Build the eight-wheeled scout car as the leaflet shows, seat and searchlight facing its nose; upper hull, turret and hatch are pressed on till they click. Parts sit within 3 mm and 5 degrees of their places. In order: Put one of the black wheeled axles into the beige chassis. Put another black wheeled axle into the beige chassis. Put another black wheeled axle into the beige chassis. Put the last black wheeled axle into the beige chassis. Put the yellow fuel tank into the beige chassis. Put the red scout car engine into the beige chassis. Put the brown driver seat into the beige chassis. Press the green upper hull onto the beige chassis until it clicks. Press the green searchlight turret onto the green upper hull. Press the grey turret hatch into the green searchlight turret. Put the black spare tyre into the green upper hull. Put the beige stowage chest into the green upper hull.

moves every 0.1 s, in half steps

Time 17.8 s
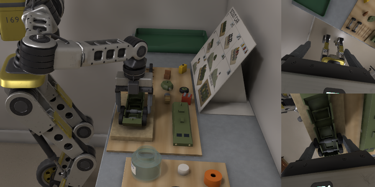C530 R496655488500600500600500494086e438587446 L470584622500600500516500401110e433543682

hold
hold
R500502500500500500510
R500502500500500500509
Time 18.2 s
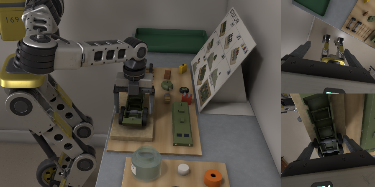C530 R496655488500600500600500494096e438587446 L470584622500600500516500401110e433543682

hold
hold
hold
hold
hold
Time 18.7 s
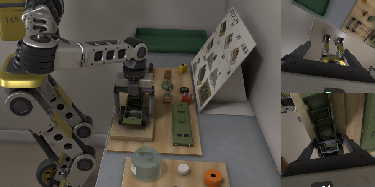C530 R496655488500600500600500494095e438587446 L470584622500600500516500401110e433543682

R500484500
R500468504
R501466518
R502474538
